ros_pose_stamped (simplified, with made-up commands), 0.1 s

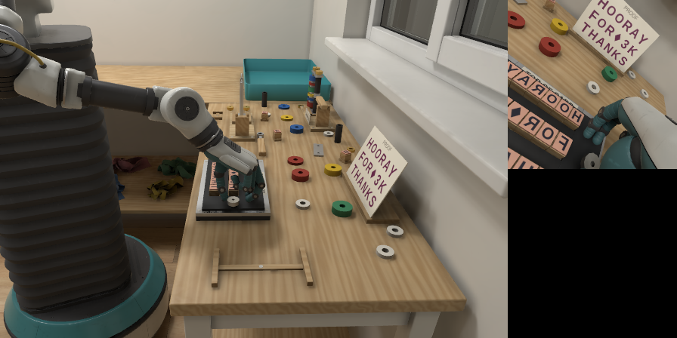R 383 -569 45, -1 0 -100, 94 -34 -1, 35, tips 11 19 125, 24 69 125, 6 69 125, -10 40 66, -21 39 60. Base. Camera 138 -1225 473, 35 81 -46, 92 -38 2
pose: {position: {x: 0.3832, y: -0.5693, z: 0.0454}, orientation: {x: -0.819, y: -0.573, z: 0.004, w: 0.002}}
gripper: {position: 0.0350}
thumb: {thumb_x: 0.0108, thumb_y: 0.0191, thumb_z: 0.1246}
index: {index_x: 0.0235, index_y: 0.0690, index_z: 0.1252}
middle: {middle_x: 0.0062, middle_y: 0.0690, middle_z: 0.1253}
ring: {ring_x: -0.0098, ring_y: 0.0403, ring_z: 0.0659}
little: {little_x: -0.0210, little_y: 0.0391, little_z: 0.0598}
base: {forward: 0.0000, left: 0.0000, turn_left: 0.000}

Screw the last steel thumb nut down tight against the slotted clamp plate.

pose: {position: {x: 0.3607, y: -0.5647, z: 0.0470}, orientation: {x: -0.820, y: -0.573, z: 0.004, w: 0.000}}
gripper: {position: 0.0292}
thumb: {thumb_x: 0.0156, thumb_y: 0.0255, thumb_z: 0.1243}
index: {index_x: 0.0235, index_y: 0.0691, index_z: 0.1254}
middle: {middle_x: 0.0065, middle_y: 0.0689, middle_z: 0.1255}
ring: {ring_x: -0.0098, ring_y: 0.0404, ring_z: 0.0658}
little: {little_x: -0.0208, little_y: 0.0391, little_z: 0.0599}
base: {forward: 0.0001, left: 0.0001, turn_left: 0.001}
